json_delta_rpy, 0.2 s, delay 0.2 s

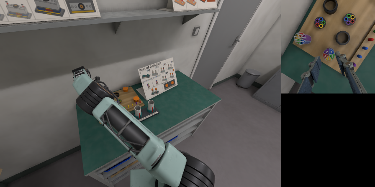R 594 423 124, 16 -5 -99, -33 -94 -1, 44. Base. Camera 2 129 736, 72 -5 -69, -7 -100 0

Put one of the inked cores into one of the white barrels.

{"arm": {"position": {"x": 0.3, "y": -0.1, "z": -4.8}}}
